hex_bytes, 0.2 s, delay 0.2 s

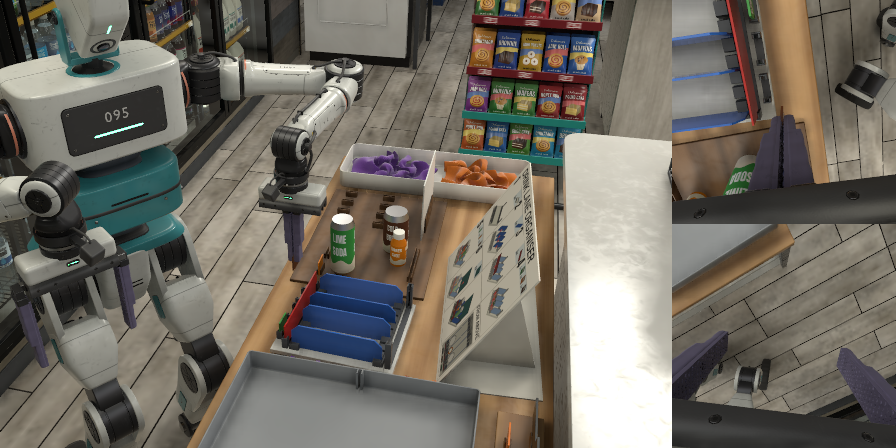R -386 730 845, 0 100 0, -78 0 -62, 128. L -93 864 1260, 0 100 1, -96 0 28, 2. Base. Camera 968, 0 53 85, 100 1 0

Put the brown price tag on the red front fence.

80080080080080080000083D7E08D48017F1814FFF800800800
